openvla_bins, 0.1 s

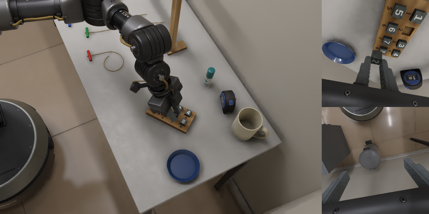R -558 178 661, -5 44 90, 90 -38 23, 110. L 43 21 989, 32 58 75, 47 -78 41, 19. Camera 1750, 5 -44 -90

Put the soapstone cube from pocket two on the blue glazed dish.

128 128 128 128 128 128 255 130 145 121 128 128 128 1
